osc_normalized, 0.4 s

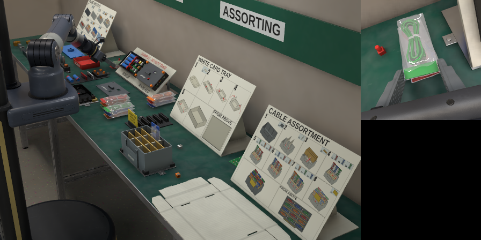R 566 553 30, 74 -4 -67, -4 -100 1, 55. Base. Camera -443 -1992 1000, 45 78 -44, 87 -50 0

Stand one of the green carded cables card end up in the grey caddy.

[-0.036, -0.084, 0.474, -0.052, 0.013, -0.030, 0.04, 0.000, 0.000, 0.000]
